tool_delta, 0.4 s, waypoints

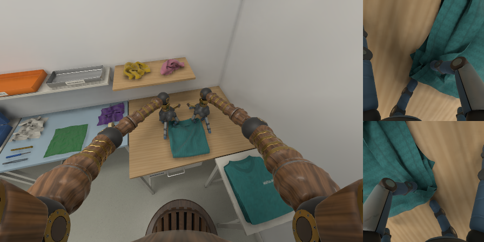R 146 892 693, -7 100 -5, 87 9 48, 49, tips 0 -34 179, 145 0 158, 0 35 179, -146 0 158. L -95 894 659, 9 100 -2, 98 -9 -19, 50, tips 0 34 179, 146 0 158, 0 -35 179, -146 0 158. Base. Head 0 52. Camera 1696, 0 79 61, 100 0 0

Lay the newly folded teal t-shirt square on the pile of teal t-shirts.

R500500504500500500501t500499500i500500500m500499500r500500500 L500500504500500501501t500500500i500500500m500500500r500500500 B500500500 E500500
